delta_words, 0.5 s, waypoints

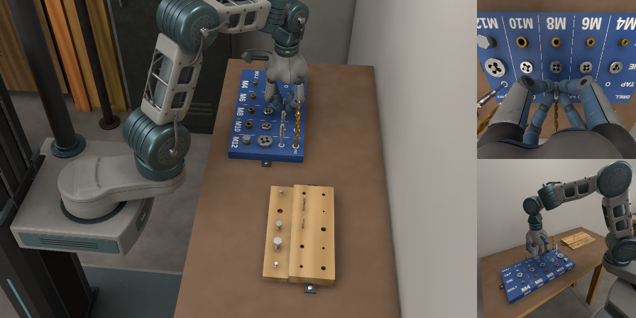R 102 914 1112, 0 100 0, 78 0 63, 18, tips 0 -19 158, 18 0 158, 0 18 157, -19 0 158. Base. Camera 980, -1 71 70, 100 2 0

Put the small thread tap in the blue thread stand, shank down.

R up 24 near 1 close 1t500501500i500500500m500500500r501500500
